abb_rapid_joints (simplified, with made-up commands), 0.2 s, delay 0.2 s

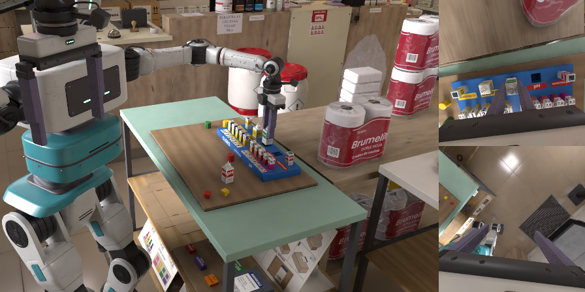R joints -19 142 43 74 -44 110 -158, 410 -332 457, 0 0 -100, 0 -100 0, 128. L joints 82 76 -84 74 -91 88 50, 443 567 89, 1 0 -100, 79 -62 1, 29. Torso joints 342. Base. Camera 986 -836 788, -42 79 -45, 87 49 3
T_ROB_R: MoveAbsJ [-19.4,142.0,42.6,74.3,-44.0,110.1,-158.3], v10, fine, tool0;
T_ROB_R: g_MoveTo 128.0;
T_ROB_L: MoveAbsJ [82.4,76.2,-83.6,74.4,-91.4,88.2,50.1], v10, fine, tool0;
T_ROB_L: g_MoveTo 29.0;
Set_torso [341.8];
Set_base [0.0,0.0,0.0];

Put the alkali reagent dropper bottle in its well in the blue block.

T_ROB_L: MoveAbsJ [81.0,76.0,-84.0,74.3,-91.2,86.5,50.2], v60, fine, tool0;
T_ROB_L: g_MoveTo 20.0;
Set_base [-0.3,0.0,0.0];
